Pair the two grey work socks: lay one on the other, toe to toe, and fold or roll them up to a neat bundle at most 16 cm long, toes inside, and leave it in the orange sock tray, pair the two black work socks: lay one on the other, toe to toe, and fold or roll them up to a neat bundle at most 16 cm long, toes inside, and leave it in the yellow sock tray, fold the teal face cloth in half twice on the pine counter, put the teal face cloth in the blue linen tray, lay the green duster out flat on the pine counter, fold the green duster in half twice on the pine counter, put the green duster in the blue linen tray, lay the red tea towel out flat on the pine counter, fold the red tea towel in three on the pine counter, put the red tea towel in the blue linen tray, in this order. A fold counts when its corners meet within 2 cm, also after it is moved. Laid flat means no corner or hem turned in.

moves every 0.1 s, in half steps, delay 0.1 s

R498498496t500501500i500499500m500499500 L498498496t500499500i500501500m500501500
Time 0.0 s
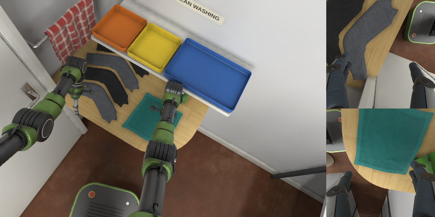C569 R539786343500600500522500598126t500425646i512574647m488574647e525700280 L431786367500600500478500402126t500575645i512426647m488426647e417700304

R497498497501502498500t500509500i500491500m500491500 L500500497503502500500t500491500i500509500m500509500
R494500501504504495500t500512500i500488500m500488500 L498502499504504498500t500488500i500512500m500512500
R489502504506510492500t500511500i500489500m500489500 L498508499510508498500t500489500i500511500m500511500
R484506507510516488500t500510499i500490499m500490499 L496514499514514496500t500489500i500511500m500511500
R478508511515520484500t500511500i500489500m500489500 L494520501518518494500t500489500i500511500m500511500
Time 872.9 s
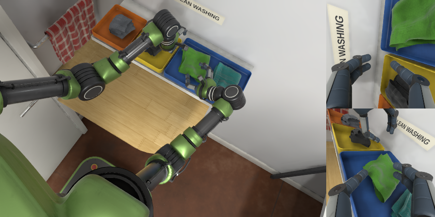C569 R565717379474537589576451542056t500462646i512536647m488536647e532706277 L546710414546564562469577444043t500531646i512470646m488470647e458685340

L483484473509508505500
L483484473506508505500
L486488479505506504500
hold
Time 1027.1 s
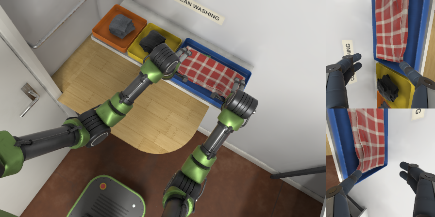C569 R600706351533556576522417551087t500447646i512552647m488552647e545703254 L548706381552557564464582456088t500553646i512448647m488448647e466698302

R502480501t500496500i500504500m500504500 L499480502503500497500t500504500i500495500m500495500
R500482500504500498500t500495500i500505500m500505500 L499482502503500497500t500505500i500495500m500495500
R500482500t500496500i500505500m500505500 L497482500503500497500t500505500i500495500m500495500
R500484500t500495500i500505500m500505500 L497484500503500497500t500505500i500496500m500496500
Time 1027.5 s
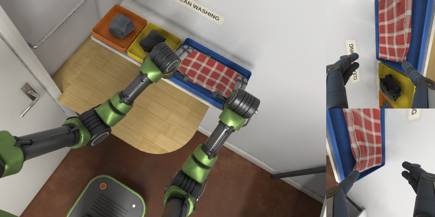C569 R601703352533554577521416550098t500442646i512557647m488557647e546702255 L548703382553555564465584458099t500559646i512442647m488442647e466697303

R500486500503500500500t500496500i500505500m500505500 L498486499504500498500t500505500i500495500m500495500
R500490500t500495500i500505500m500505500 L498490499t500504500i500496500
R498492499
hold
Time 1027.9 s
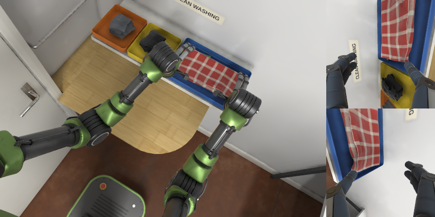C569 R601701352533553578521415549111t500435646i512563647m488563647e546702255 L548701382554553565466585459111t500565646i512437647m488437647e466697303

hold
hold
R495502496t500495500i500505500m500505500 L492496501498500496500
R495506491498500499500t500494500i500507500m500507500 L485494506497500495500
R493514484497502500500 L476492511494502492500
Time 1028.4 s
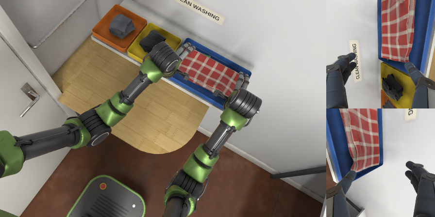C569 R601701352533553578521415548114t500434646i512565647m488565647e546702255 L548701382554553565466585459111t500565646i512437647m488437647e466697303

R492520478496502502500 L468492518490504490500
R490526474493502502500t500499500 L460492521489504486500
R490530471492500504500 L454492525485504483500
R488532470492500504500 L450494526484506482500
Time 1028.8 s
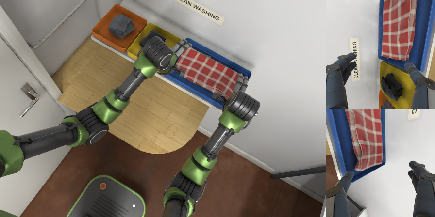C569 R600704349533555576522417550125t500428646i512571647m488571647e545704252 L543700385558553562471584455111t500565646i512437647m488437647e462698305

R490536471492500504500 L449494528482506480500
R491536472492502504500 L447496527484506482500
R493536477492502504500 L449496528484506482500
R495536481492502504500 L449496528484506482500
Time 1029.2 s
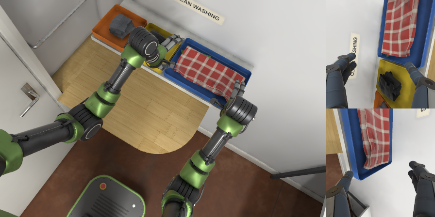C569 R599709345532559574524419554126t500428646i512571647m488571647e544706250 L537699389564552556477583449111t500565646i512437647m488437647e457699308

R499536486492502504500 L449498528484506482500
R500536490492502504500 L450498526484506482500
R502534494492500504500 L450500526484504482500
R501536496492500504500 L450502526485504483500
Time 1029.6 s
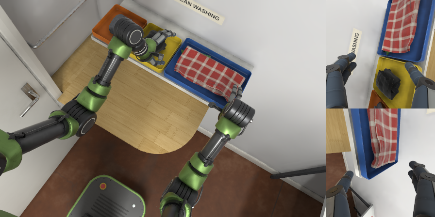C569 R599716342532563571526422557126t500428646i512571647m488571647e543707249 L529699393572550548484580442111t500565646i512437647m488437647e450699313

R503536497492500504500 L450502526485504483500
R503536497492502504500 L450506526485504483500
R503536497492502504500 L452506528485506483500
R503534500492502504500 L452508528487506484500
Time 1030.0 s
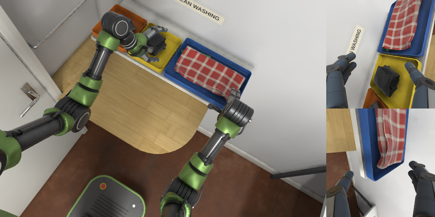C569 R600722342531567568528426561126t500428646i512571647m488571647e543707249 L521700398577547543489576436111t500565646i512437647m488437647e445699316

R504534501492500504500 L452510528487504484500
R505536504492500504500 L450514526487504484500
R505536504492500504500 L453516526485504483500
R505534504492502504500 L455516523487504484500
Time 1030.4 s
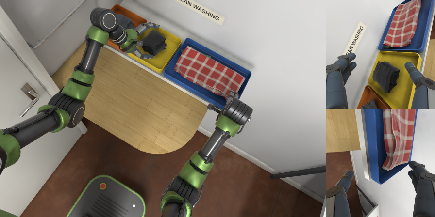C569 R600728343530570565530429564126t500428646i512571647m488571647e544706250 L514702402582543537494572431111t500565646i512437647m488437647e440698319

R505530504492502504500 L460514521489504486500
R503524505493502502500 L466510516490504490500
R502516504 L474508513494502492500
R502510501497500500500
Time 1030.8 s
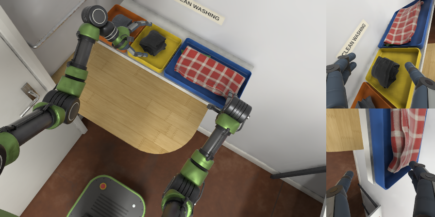C569 R601733344529573562532432566126t500428646i512571647m488571647e545705251 L509704405586539533497568427111t500565646i512437647m488437647e437698321

hold
L497498497498500499500
hold
L500498497
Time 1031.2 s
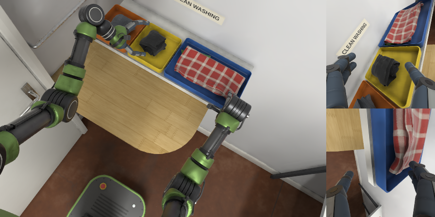C569 R601734344529574561532433567126t500428646i512571647m488571647e545704252 L507705407587538532498566425111t500565646i512437647m488437647e436697322

hold
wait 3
R501498498 L503498497
hold
hold
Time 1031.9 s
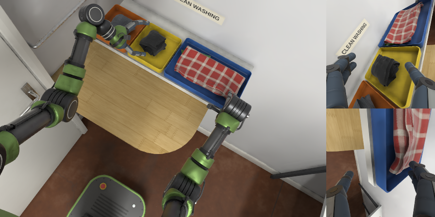C569 R601734344529574561532433567126t500428646i512571647m488571647e545704252 L507705407587538532498566425111t500565646i512437647m488437647e436697322

L500500497
hold
hold
R500510497
R501520496
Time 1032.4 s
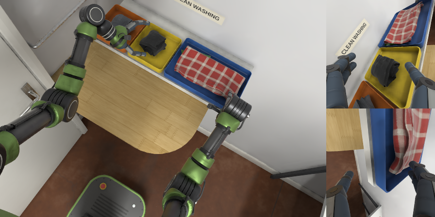C569 R602734344529574561532433567126t500428646i512571647m488571647e545704252 L507705407587538532498566425111t500565646i512437647m488437647e436697322

R501532496
R501534496
R501534496
R500532497
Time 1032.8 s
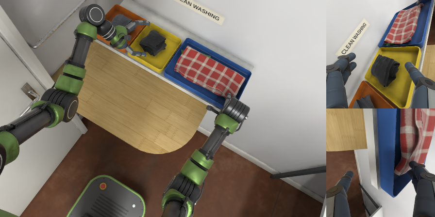C569 R602739344529574561532433567126t500428646i512571647m488571647e545705251 L507705407587538532498566425111t500565646i512437647m488437647e436697322

R500526497
R498522496
R498516496
R498512496
